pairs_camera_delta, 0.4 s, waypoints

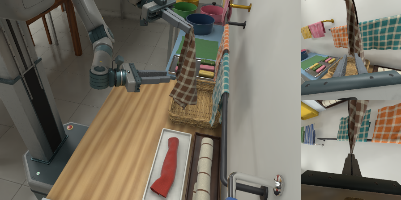R 129 -245 794, 70 61 -37, 70 -48 52, 2. L 59 -94 928, 95 -5 31, 27 65 -71, 30. Base. Camera 1616, 3 -74 -67

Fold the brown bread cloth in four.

R: position x=+0 y=+0 z=+0 grip=-2 | L: position x=+0 y=+0 z=+0 | base forward=+0 left=+0 turn_left=+0.0
